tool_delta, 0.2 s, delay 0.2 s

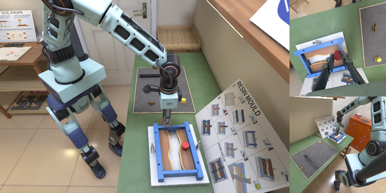R 71 567 433, 1 100 0, -2 0 100, 28. Base. Camera 709, -3 70 72, 100 4 0

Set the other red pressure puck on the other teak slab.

R511415520501500499491
